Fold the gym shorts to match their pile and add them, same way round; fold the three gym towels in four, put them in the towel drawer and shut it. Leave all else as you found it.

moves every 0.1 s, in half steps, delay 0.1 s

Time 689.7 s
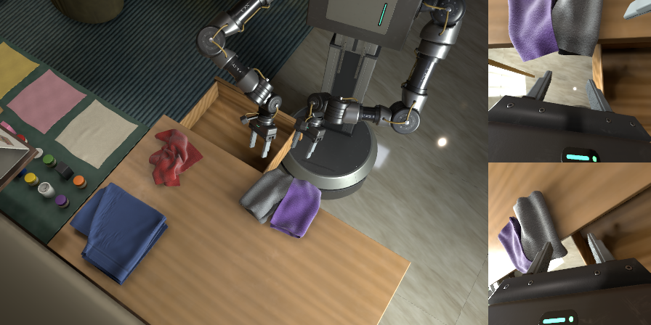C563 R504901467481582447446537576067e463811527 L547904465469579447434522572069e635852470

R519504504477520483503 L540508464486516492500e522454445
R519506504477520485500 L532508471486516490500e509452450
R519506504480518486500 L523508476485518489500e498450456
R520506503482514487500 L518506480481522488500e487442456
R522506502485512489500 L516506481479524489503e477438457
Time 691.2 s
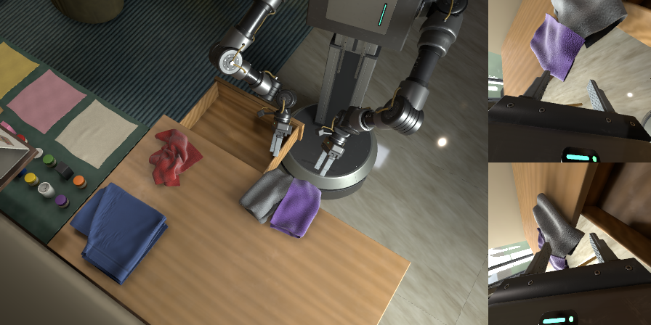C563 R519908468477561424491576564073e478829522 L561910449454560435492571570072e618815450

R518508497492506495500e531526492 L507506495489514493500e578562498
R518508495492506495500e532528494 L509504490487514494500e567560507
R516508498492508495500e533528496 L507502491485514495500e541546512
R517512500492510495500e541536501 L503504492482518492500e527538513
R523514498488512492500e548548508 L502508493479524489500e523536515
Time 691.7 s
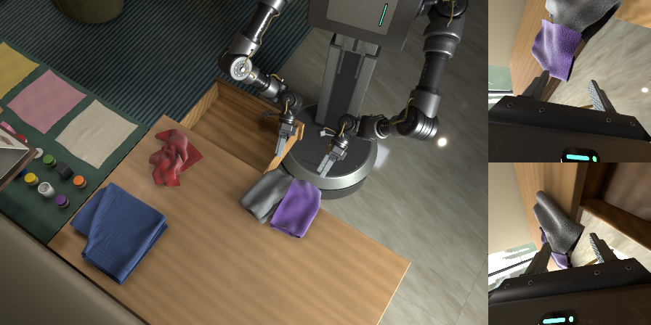C563 R524910468475557422500581559073e486837521 L563911447449556434506578562075e633829451

R528516496486512490500e551556517 L504512494476526488500e523534515
R531516492486512490500e552556523 L505512496476526488500e521530516
R529516493486512492500e547554529 L503512497479524489500e518524513
R528516494488512492503e540558545 L501510497481522490500e514518510
R520514497491510493500e530550546 L498508501484518491500e512514508
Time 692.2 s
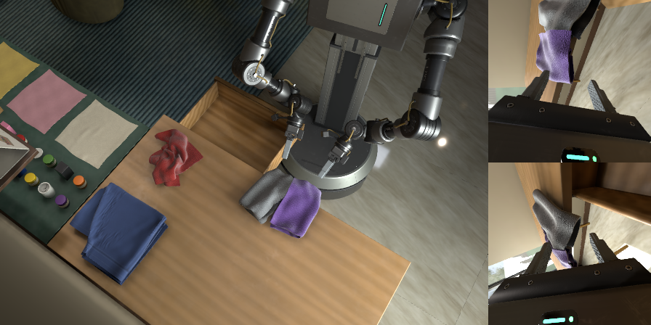C563 R532914466470549418514587547073e498852528 L564915446440548437528587540075e638836455

R513510499494508496500e523534532 L498506501489512493500e508510505
R508504499495504498500e515518516 L499504503494508496500
L500502500
hold
hold
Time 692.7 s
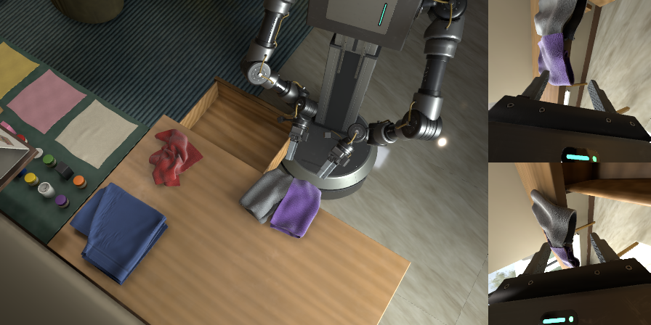C563 R534916466468547418517588543076e502856533 L563916446437547438534588533075e639837455

hold
hold
R497504497500500500503 L502502495498500501504e510508503
R493508494499500503507e498506511 L506506487497500503508e517514506
R490512491497500503500e499510520 L509510477497500503500e525518510
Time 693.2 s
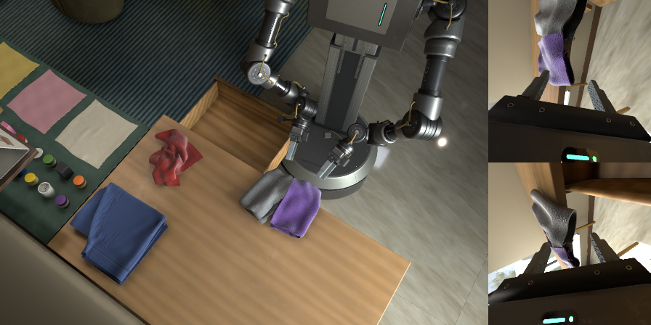C563 R533916465468546418517589543076e502857534 L564916446437546438533589532079e640838456

R488516490495500504510e500512522 L509512473495500504506e528522513
R483516483493498505500e502514521 L509514469493500505500e530526516
R482516481493498505507e504514522 L506514466493500505506e526526518
R481512479493500505500 L500510466493500505500e520526520
R483512479493500505500 L495510470493500505500e515526522
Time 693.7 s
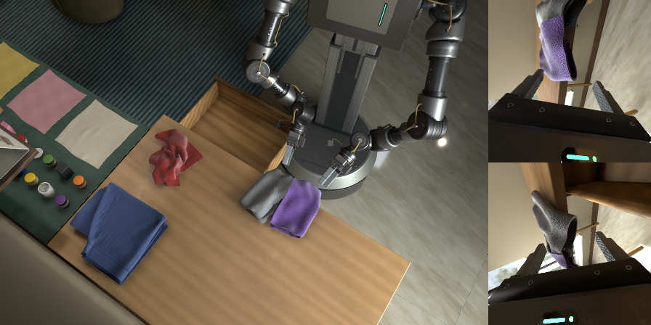C563 R529920461466541415513591539096e503860539 L565919438435541436530591528095e647844460

R483508472 L489508470e509522518
R482508468 L482506468e503516514
R480506465 L475504467e496512512
R478506464 L471504464e490512512
R479504463 L470504466500500500500
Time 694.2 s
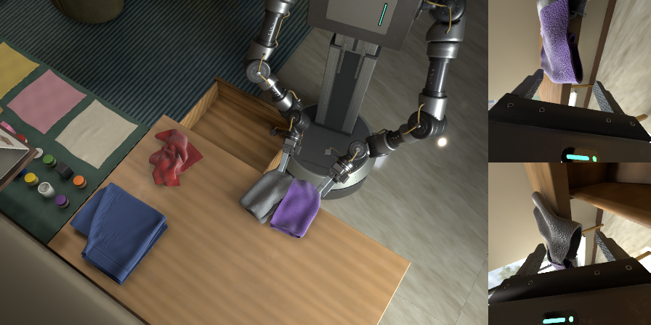C563 R524922453465538414511592536096e503859537 L560921429435538434528593525095e647849464

R482504464 L473504468
R486502469 L475502473
R486500475500500500497 L481500477500500500497
R492496486 L488496485502500499497
R497490493501500497493 L493490494
